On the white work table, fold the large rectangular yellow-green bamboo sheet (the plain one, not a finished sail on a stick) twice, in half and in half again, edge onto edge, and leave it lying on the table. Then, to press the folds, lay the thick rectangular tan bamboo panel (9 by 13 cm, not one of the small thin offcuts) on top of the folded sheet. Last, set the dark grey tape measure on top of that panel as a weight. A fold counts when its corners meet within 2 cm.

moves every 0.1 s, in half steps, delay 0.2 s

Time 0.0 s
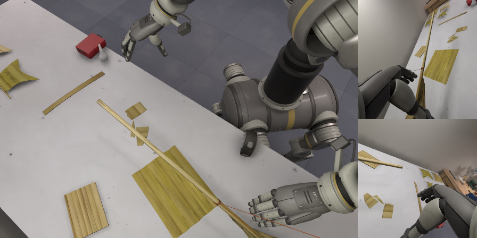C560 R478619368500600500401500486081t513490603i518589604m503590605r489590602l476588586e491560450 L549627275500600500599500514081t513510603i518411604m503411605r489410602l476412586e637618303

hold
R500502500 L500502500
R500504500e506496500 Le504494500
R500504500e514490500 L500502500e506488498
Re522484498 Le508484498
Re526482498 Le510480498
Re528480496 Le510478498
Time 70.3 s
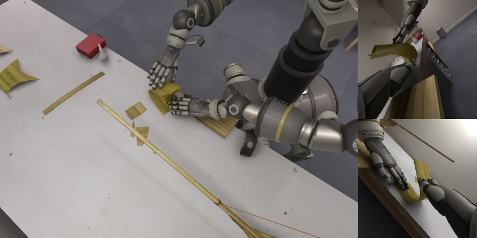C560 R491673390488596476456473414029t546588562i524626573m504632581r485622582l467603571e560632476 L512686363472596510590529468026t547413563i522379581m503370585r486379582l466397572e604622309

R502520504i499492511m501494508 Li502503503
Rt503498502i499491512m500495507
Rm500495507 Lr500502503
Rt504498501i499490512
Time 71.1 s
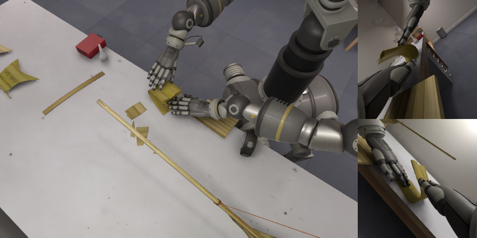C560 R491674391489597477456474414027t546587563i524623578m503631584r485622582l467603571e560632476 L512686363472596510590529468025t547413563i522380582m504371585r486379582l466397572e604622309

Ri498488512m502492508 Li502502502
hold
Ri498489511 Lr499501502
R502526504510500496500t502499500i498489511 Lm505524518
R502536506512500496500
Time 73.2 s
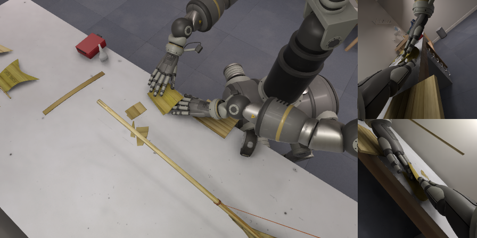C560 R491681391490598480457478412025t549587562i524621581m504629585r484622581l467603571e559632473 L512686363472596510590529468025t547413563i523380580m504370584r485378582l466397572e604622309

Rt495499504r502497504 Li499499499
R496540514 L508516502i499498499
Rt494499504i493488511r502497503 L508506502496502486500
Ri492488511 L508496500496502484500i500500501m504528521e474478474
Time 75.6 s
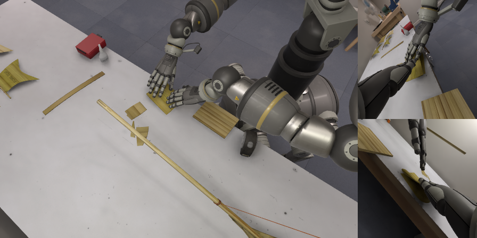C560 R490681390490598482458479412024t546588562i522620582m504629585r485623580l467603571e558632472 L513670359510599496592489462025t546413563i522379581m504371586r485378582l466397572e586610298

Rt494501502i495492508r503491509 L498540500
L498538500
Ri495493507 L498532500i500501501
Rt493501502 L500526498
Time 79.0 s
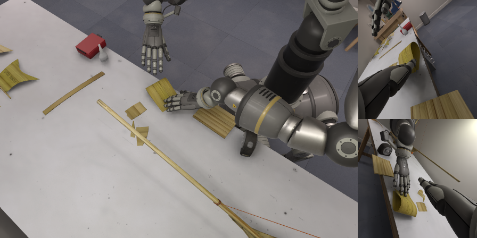C560 R484654397500598480501480402025t547587562i522621581m504628586r485622582l467603571e540619477 L511678361503600499592496461026t546413563i522380583m505369583r485378582l466397572e587614302

R498504498t499500500
hold
Lm492522518
Lm492523518
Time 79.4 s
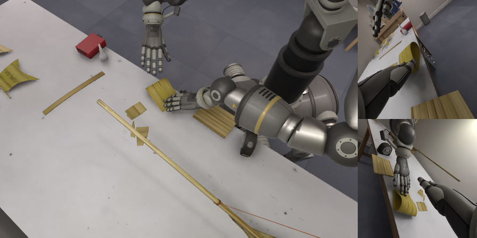C560 R483655396500598480501480402025t548587562i522621581m504628586r485622582l467603571e540619477 L511678361503600499592497461025t546413563i522381582m505370584r485378582l466397572e587614302

Ri500499501 Li507501501
Rt501497504i496489511m499490509r500497503
Rt500487509i492464524m499454520r501477516l500492508 Lm492524518
Rt493475512i492437524m500419502r503434513l505460516 Li507500500m492524519
Rt482465506i496432512m502423472r506418481l512434498
Rt474463497m503453458r505439458l513441473 Li508500499m492524519
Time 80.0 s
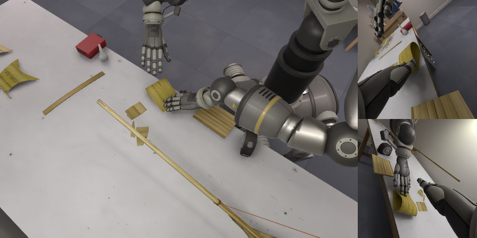C560 R483655396500598480501480402000t545576572i515589604m503583605r486595599l468591581e540619477 L511678361503600499592497461025t546413563i522381583m504370584r485378582l466397572e587614302

Rt479472494i501476496r503475461l515470464 Li508500499
Rt488485496i500493498
Rt495496497m500500496r500499495l500500493 Li508500499m491525520
R496504496t497497498i500499500l500500497
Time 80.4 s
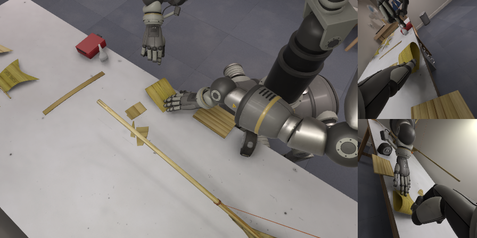C560 R483655396500598480501480402000t520540569i514541605m505536564r491534558l481533553e540619477 L511678361503600499592497461025t546413563i522380582m504370584r485378582l466397572e587614302

R494510486500502500500i500498500 Li509499499m491526520
R492516472500504500500i500499500
R486526454500506500500t500499500
R483532446500508500500 Lm491527520
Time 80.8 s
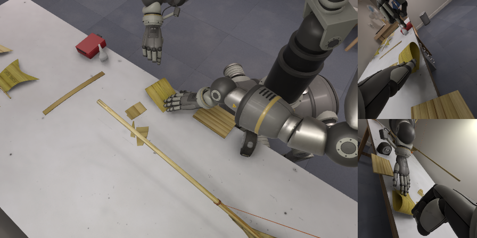C560 R483656394500598480500480402000t518538567i514540605m505537562r491533556l481533550e539620475 L511678361503600499592497461026t546413563i521380582m504370584r485378582l466397572e587614302

R488536458500506500500 Li510499497
R492538478500504500500 Li510498496m491528520
R496540490
R498542498 Li510498496
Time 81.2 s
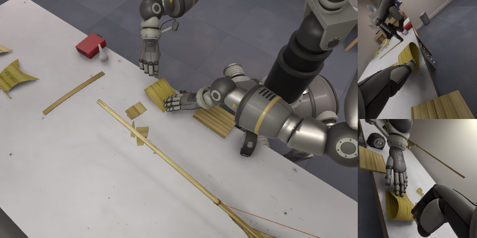C560 R480663385499598480496480402000t518537567i514540605m505537562r491533556l481533550e538621466 L511678361503600499592497461025t546413563i522380582m504370585r485378582l466397572e587614302

R498540500
R500544500 Li510498495
R502554500 Li507498495
R502558502i499507503 L508524490i504498496
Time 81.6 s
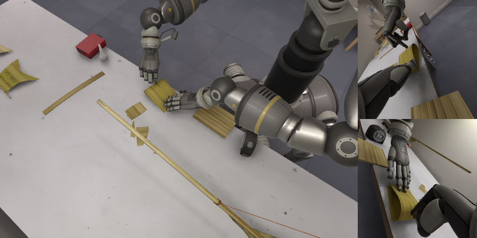C560 R479670384498598479495479402000t518537567i515534602m505537562r491533556l481533550e539621463 L511678362503600499592496461025t546413563i527379581m502372586r485378582l466397572e587614302

R504560504i498511504 Li502498496m494526519
R504560506i498513505 Li500498496
R502556508 Li498498496m496525518
R502546508i497515505 Li498498495
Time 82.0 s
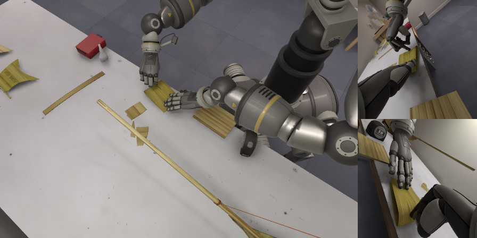C560 R480673384498598478495478403000t518536568i516531601m505537562r491533556l481533550e539622461 L511678362504600498592496460025t546413563i529378580m500372587r485378582l466397572e587614302

R502536510 Li497498495m497524518
R502520510i497517506 Li497498494m498523517
R500492506i496519506 Li497498494m499523517
R504470506i497518505 Li497499497
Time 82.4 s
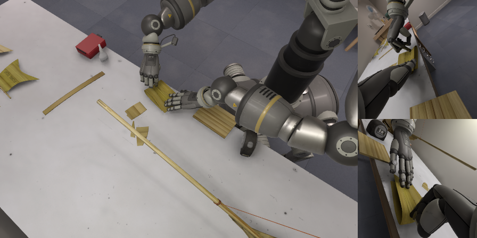C560 R480673384498598479495479402000t518536568i516533602m505537562r491533556l481533550e539622462 L511678362503600498592496460026t546413563i526377578m500373587r485378582l466397572e587614302

R518470516i497516504 Li498502503m500522517
R526484524i498511502 Li499503506
R518508520i500497499 Lm500521516
R508528508i501492498 Li500502503m500520516
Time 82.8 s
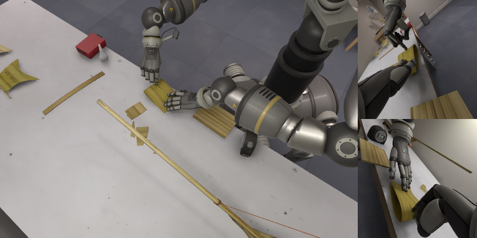C560 R483667388499598480495480402000t518537567i513549607m505537562r491533556l481533550e541623469 L511678362503600498592497461026t546413563i523377577m502373587r485378582l466397572e587614302

R502538502i501493498 Li500502503
R498540502i501496499
R500546502i501497499 Lm499519516
R502552504i500497499
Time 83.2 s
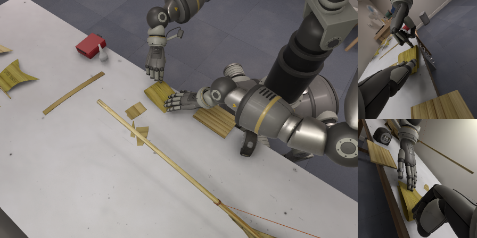C560 R484672388498598479495479402000t518537567i514541605m505537562r491533556l481533550e543624469 L511678361503600498592496461025t546413563i523379581m503372587r485378582l466397572e587614302

R502556506 Lm500519516
R504558508
R504558510i500501500 Lm500519516
R504552512
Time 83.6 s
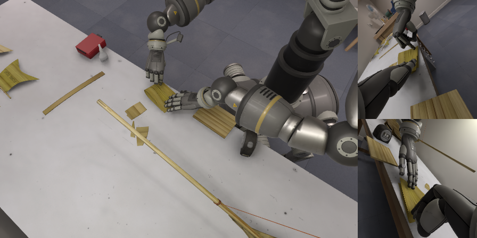C560 R484674387497597477495477403000t518537567i515538604m505537562r491533556l481533550e543624467 L511678361504600498592496461025t546413563i523380581m503371586r485378582l466397572e587614302

R504540514i499503501
R504522514i499503501 Lm500519516
R504488512i499503501
R494464500 Lm500519515
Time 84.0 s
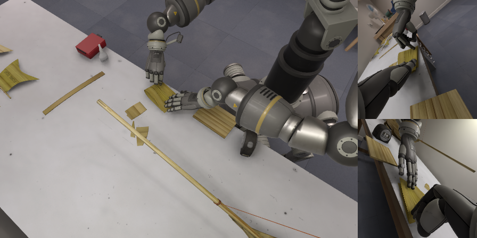C560 R484674388498597477495477403000t518537567i515539604m505537562r491533556l481533550e542624468 L511678361503600498592496461025t546413563i523380581m503371586r485378582l466397572e587614302

R464464478
R442478465i500497499
R452504468i500497499 Lm500519515
R470522480 Lm500518514
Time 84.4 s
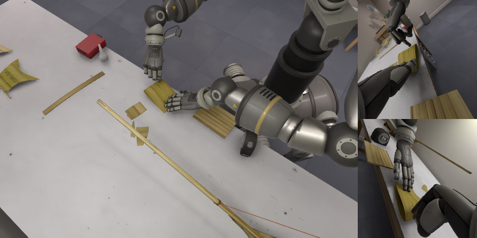C560 R479667386499598479495479402000t518537567i514542605m505537562r491533556l481533550e537620464 L511678361503600498592496461025t546413563i523380581m503372586r485378582l466397572e587614302

R486534492i500499500
R496542498 Lm500517514
R500544500i500501501
R502548500 Li499501501
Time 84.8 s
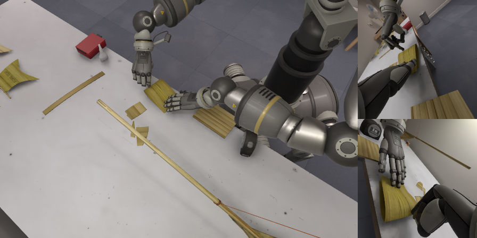C560 R474671382499598479495479402000t518537567i515538604m505537562r491533556l481533550e534618457 L511678361504600498592496461025t546413563i523379581m504372586r485378582l466397572e587614302

R504552502 Lm500517515
R506554504i499507503
R508552506i498509503 Li500502503
Ri498511504
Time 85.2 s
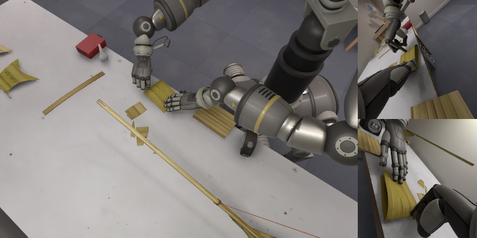C560 R473674381498597478495478403000t518536568i516533602m505537562r491533556l481533550e534617454 L511678361504600498592495462026t546413563i522378580m504371585r485378582l466397572e587614302

Ri498510504
R508552510i498511504 Lm500519517
Li500503503m500520517
Ri497515505 Lm500520518
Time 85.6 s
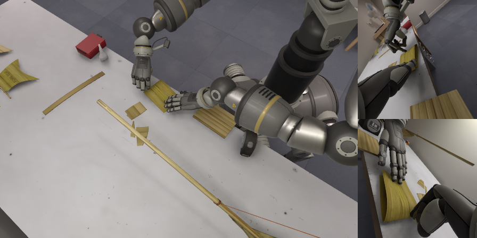C560 R473674381498597478495478403000t518537568i516532601m505537562r491533556l481533550e534617454 L511678361504600498592495462026t546413563i522379580m504370584r485378582l466397572e587614302

R508548508i497517505 Li501503503
R508536508i497518505
R508516506i497518505 Lm500521517
R510482504i497518505
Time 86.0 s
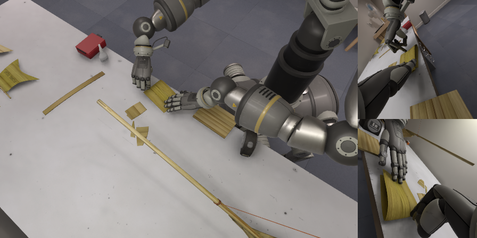C560 R473674382498598478495478403000t518535568i516534602m505537562r491533556l481533550e534618455 L511678361504600498592495462026t546413563i522379581m504370585r485378582l466397572e587614302

R516460506502494498500
R532472512500486498500
R538500520498484500500i500499500
R526528516i501491498
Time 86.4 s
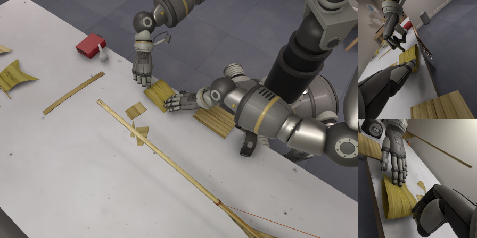C560 R477668384500598480500480402000t518537567i513551607m505537562r491533556l481533550e535619462 L511678361504600498592496461024t546413563i523381583m504372586r485378582l466397572e587614302

R508538506i502489498 Li501500500m499519516
R502544500 Li501499500m498519516
R502550502502498498500i501493498
R502556506i501494498 Li501499500
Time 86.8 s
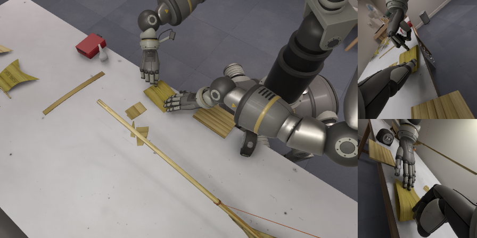C560 R480672385500598478504478403000t518537567i514544606m505537562r491533556l481533550e537620462 L511678361504600498592496461024t546413563i523380582m504371586r485378582l466397572e587614302

R502558510i501494498 Li501500499
R504556512 Li501499498
R504554514
R502548514 Li500499498
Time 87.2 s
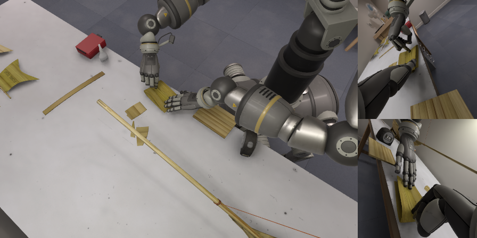C560 R480674384500597476505476403000t518537567i515540605m505537562r491533556l481533550e537620460 L511678361504600498592495461025t546413563i523380582m503371586r485378582l466397572e587614302

R502542514
R502538514
R502536514 Li501499497
R502536512 Lm500519516
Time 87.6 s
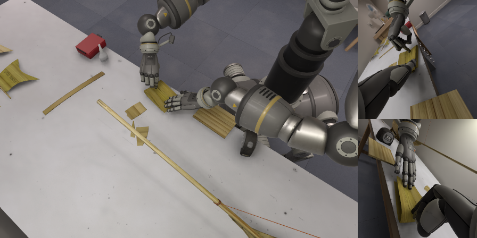C560 R480673384500597477505477403000t518537567i514541605m505537562r491533556l481533550e537620461 L511678361504600498592496461025t546413563i522380583m503371586r485378582l466397572e587614302

Li501499497
Ri501495498 Li501499496
hold
L504518496i501497494
Ri501494498 L506508496i500499497
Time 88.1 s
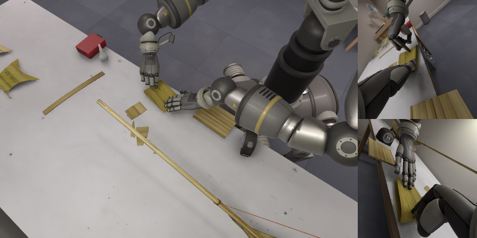C560 R480673384500597477504477403000t518537567i514541605m505537562r491533556l481533550e537620461 L511678361504600498592496461025t546413563i523379581m504371586r485378582l466397572e587614302

L506496496i500499500e484488494
L504482494i500499501
L504472496498498492500i500499501m499515511
L510466498498494498500i499503504
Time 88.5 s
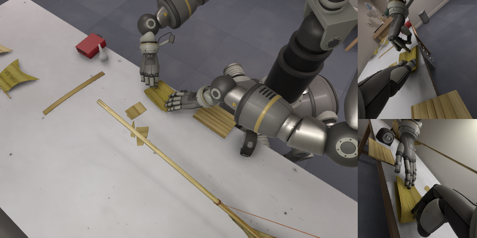C560 R480673384501597477505477403000t518537567i515540605m505537562r491533556l481533550e537620461 L512676361506600497592493462023t546413563i523377577m504377592r485378582l466397572e586612300

Ri500495498 L518466500500488508500i499503503m500502501
L532472504502482516500i499502503m500495497
Ri500496498 L538478504502480522500m500487491
L540482504502478524500m500486488
